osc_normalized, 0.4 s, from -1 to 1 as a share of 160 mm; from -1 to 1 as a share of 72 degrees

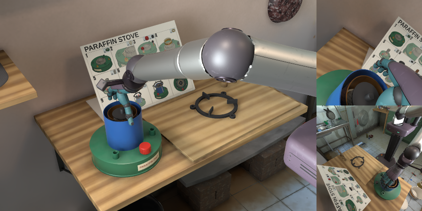R 627 362 174, 5 4 -100, 100 -4 5, 96, tips 16 -32 112, 21 122 113, 4 121 116, -13 119 114, -28 113 95. Base. Camera -318 747 868, 73 -40 -56, -51 -86 -4

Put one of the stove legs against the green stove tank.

[-0.013, -0.007, 0.119, 0.000, 0.000, 0.000, -1.00, -0.008, 0.024, 0.033, 0.000, -0.010, 0.011, 0.000, -0.008, 0.010, 0.000, 0.002, 0.005, -0.008, 0.021, -0.020, 0.000, 0.000, 0.000]
